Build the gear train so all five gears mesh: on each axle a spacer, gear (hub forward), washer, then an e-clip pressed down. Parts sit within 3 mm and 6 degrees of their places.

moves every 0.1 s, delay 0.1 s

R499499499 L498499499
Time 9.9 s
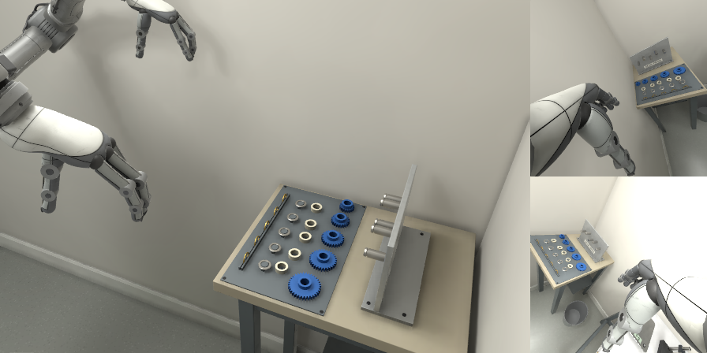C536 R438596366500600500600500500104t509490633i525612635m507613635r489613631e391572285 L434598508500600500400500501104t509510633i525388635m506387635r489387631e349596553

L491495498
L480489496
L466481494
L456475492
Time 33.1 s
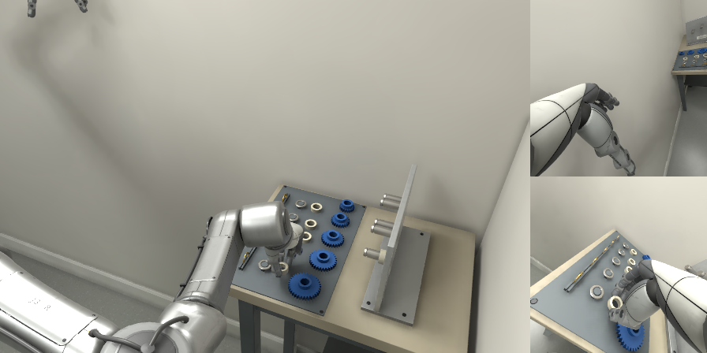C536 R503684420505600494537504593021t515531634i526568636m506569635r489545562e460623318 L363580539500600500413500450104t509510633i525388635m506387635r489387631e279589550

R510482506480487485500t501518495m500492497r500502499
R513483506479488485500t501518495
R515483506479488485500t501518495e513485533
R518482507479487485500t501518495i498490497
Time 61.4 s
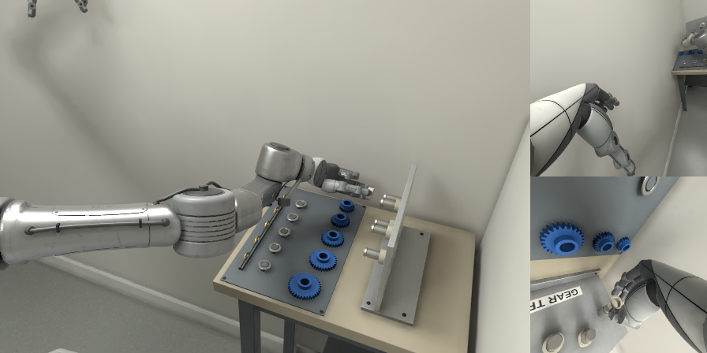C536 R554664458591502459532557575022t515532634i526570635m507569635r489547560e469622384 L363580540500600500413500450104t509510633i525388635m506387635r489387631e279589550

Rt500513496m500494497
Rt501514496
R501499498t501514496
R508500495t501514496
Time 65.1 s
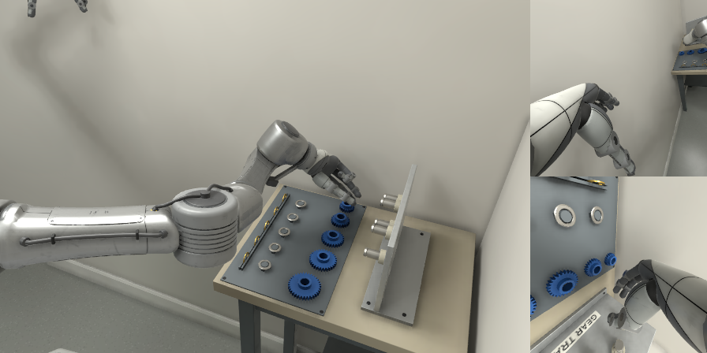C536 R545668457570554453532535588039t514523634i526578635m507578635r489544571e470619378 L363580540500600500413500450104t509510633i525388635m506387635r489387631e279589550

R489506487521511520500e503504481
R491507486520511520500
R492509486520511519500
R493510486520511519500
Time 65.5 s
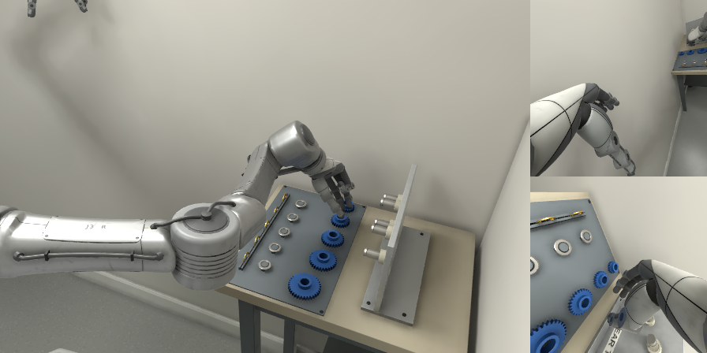C536 R539672453544583464538519590039t514523634i526578635m507578635r489544571e471621369 L363580540500600500413500450104t509510633i525388635m506387635r489387631e279589550

R494511487520511520500
R497510488520511520500
R498511489520511519500
R499511491517509516500
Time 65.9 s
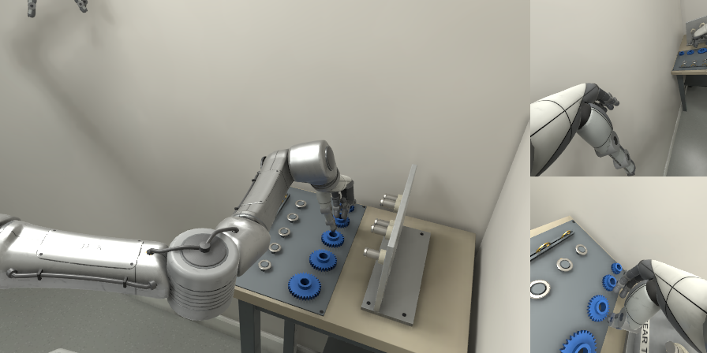C536 R536677449514598485549506587039t514523634i526578635m507578635r489544571e471625360 L363580540500600500413500450104t509510633i525388635m506387635r489387631e279589550

R499511493513507512500
R500506496507504506500
R499502498
R499499499
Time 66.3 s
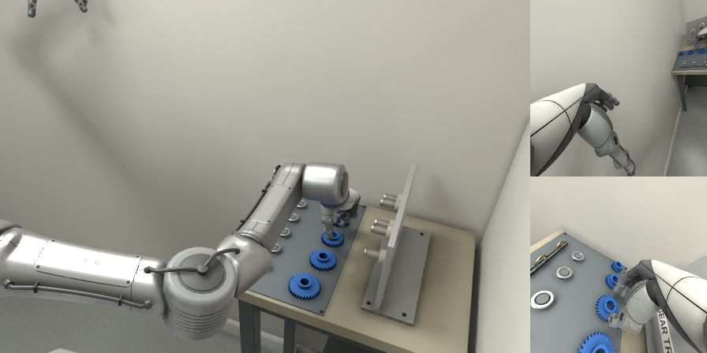C536 R536681448500600500556500583039t514523634i526578635m507578635r489544571e470630355 L363580539500600500413500450104t509510633i525388635m506387635r489387631e279589550

R499499499500500500500
hold
hold
hold
hold
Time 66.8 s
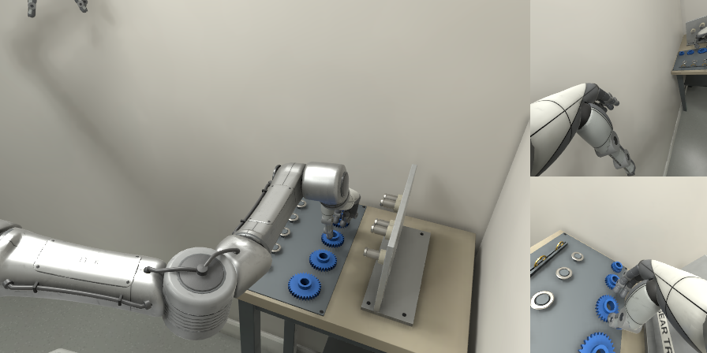C536 R535681448500600500556500583039t514523634i526578635m507578635r489544571e470630355 L363580540500600500413500450104t509510633i525388635m506387635r489387631e279589550

hold
R499499500
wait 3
R499507498500499500500t500502500i500497500m500497500
R499514498t501506500i500494500m500494500
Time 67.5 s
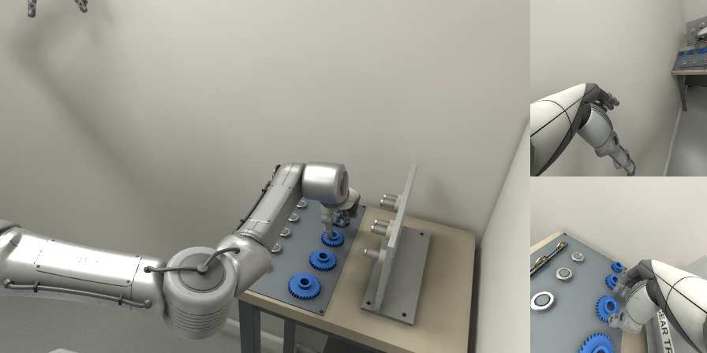C536 R535681448500600500556500583038t514523634i526578635m507578635r489544571e470630355 L363580540500600500413500450104t509510633i525388635m506387635r489387631e279589550

R499515498t501509500i500491500m500491500e499506503
R499510499t501508500i500496500m500496500e500502503
Rt500502500i500495500m500495500
Rt500502499i499498499m500499499
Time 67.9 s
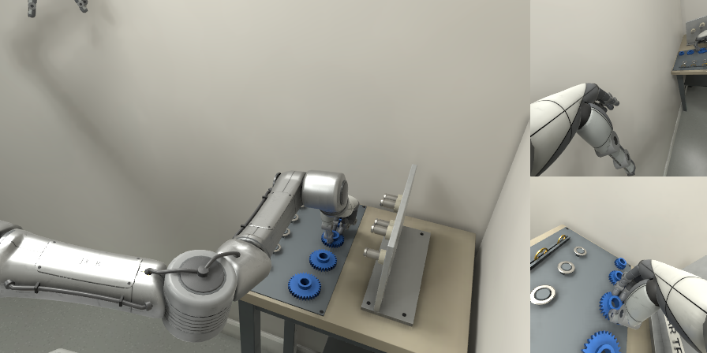C536 R535686448500600500555500583024t515530634i526571635m507570635r489544571e469632355 L363580540500600500413500450104t509510633i525388635m506387635r489387631e279589550

Rt501511497i499494498m500495498r500500498
Rt502520494i498491498m500492497r500500497
Rt502521494i499490498m500491497r500500497
Rt502521494i499489497m499490497r500500497
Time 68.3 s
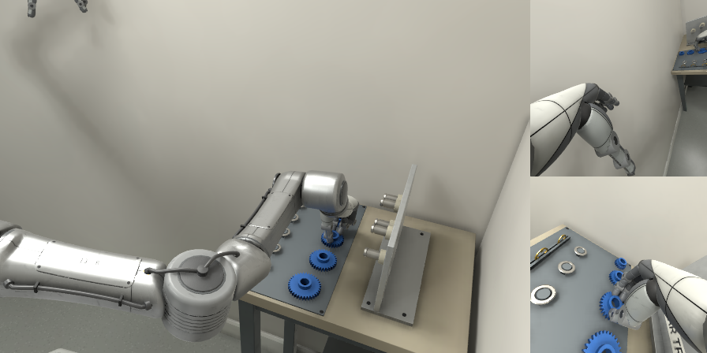C536 R535687448500600500555500583022t515531633i525570635m507569635r489544568e469632355 L363580540500600500413500450104t509510633i525388635m506387635r489387631e279589550

Rt502521493r500500497
R499496499t502521493r500500497
R499491499499500499500t501521493r500501497
R498487497497499495500t501521494i498489497m500490496r500501497
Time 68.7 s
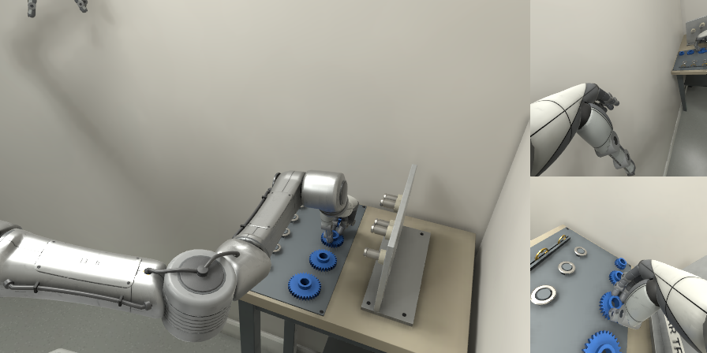C536 R535686448500600500555500583021t516532633i526569635m506569635r489544565e469632355 L363580540500600500413500450104t509510633i525388635m506387635r489387631e279589550

R497485495493497490500t501520494r500501497
R495484492489496484500t501520494
R493485489485495480500t501520494m500491496r500501498
R493486485484494478500t501519494i498490497
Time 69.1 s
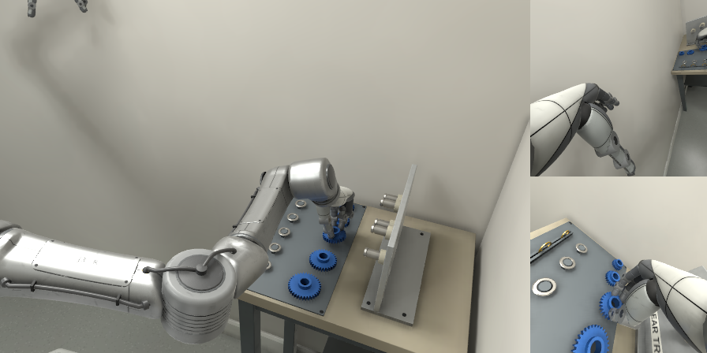C536 R535680445516598489552501585021t515532634i526569635m506568635r489545561e470629353 L363580540500600500413500450104t509510633i525388635m506387635r489387631e279589550

R493486482484494478500t501519494r500501499
R493486478484494478500t501518494m500492497
R493487476484494478500t501518494
R494488474483494478500t501518494
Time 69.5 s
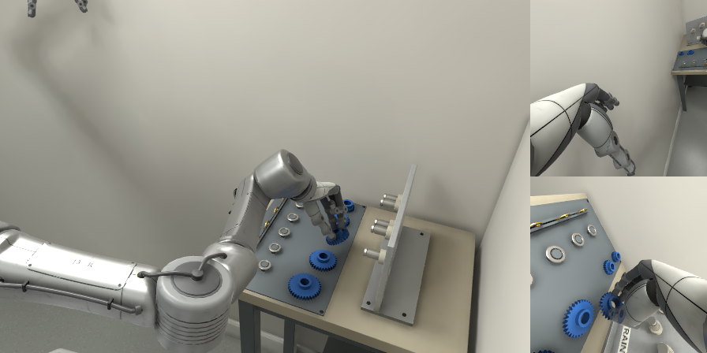C536 R533674437547583471546505589021t515531634i526569635m507568635r489546560e469626347 L363580540500600500413500450104t509510633i525388635m506387635r489387631e279589550

R495489474483494478500t501519494
R496490473483494478500t501519494e497495484
R497491473484495478500t501519494
R498492474484495478500t501519494
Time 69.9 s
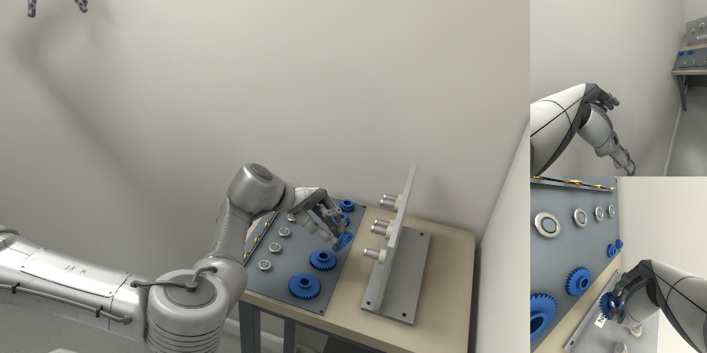C536 R533669426573556460540513591022t515531634i526569635m507568635r489546560e468625339 L363580540500600500413500450104t509510633i525388635m506387635r489387631e279589550

R499494476484494478500t501519494
R501496478483494478500t501519494
R503498480484495479500t501519494
R506499484486496482500t501519494
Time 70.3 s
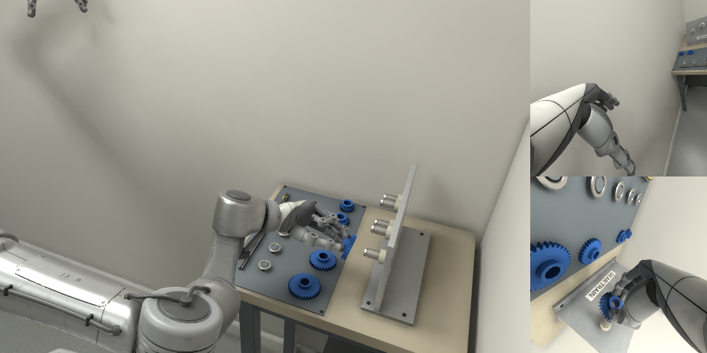C536 R533665417588521457538521590022t515531634i526569635m507568635r489546560e466626333 L363580539500600500413500450104t509510633i525388635m506387635r489387631e279589550

R507499488490496486500t501519494
R505500493494498492500t501519494
R501500496t501519494
Rt501519494
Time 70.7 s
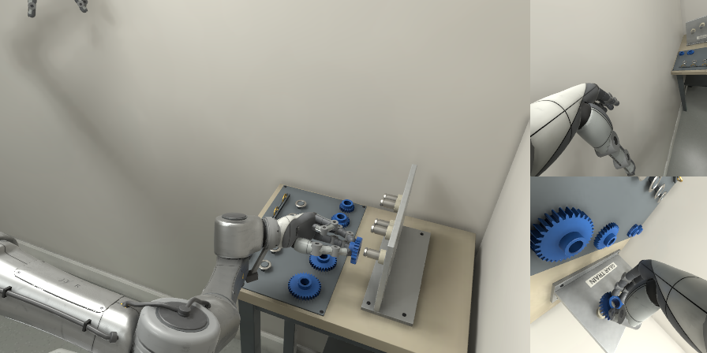C536 R536664413592501460539526588021t515531634i526569635m507568635r489546560e465628330 L363580539500600500413500450104t509510633i525388635m506387635r489387631e279589550

Rt501519494
R500499499t501519494
R503498498t501519494
R507498498t501519494
R507498497t501519494e501496501
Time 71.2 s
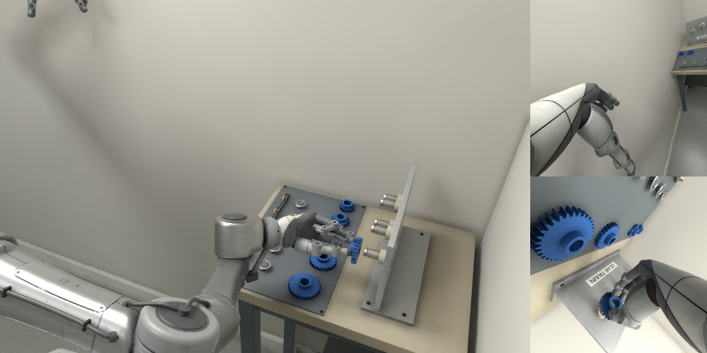C536 R536664413592501460539526588021t515531634i526569635m507568635r489546560e465628330 L363580539500600500413500450104t509510633i525388635m506387635r489387631e279589550

R506499497t501519494
R506499496t501519494
R508499495t501519494
R511499494t501519494
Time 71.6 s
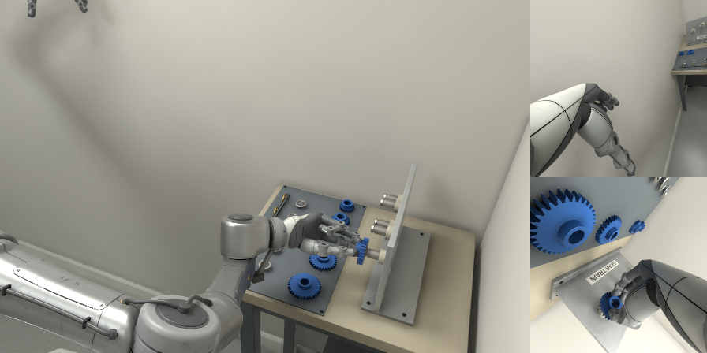C536 R539664412591501460539526588022t515531634i526569635m507568635r489546560e465626330 L363580540500600500413500450104t509510633i525388635m506387635r489387631e279589550

R513499493t501519494
R511499494t501519494
R508499495t501519494
R504499497t501519494
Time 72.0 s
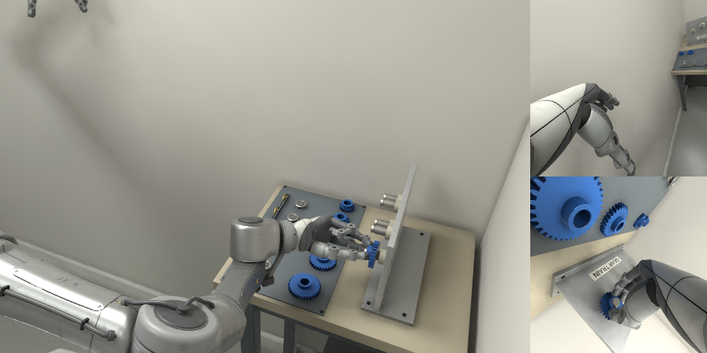C536 R544664409591501460539526588021t515531634i526569635m507568635r489546560e465626330 L363580539500600500413500450104t509510633i525388635m506387635r489387631e279589550

R502499498t501519494
Rt501519494
Rt501519494
Rt501519494
Rt501519494
Rt500514496i499492498m500494498
Rt500505499i499497499m500498499
R501499498t500499500i500501500m500501500
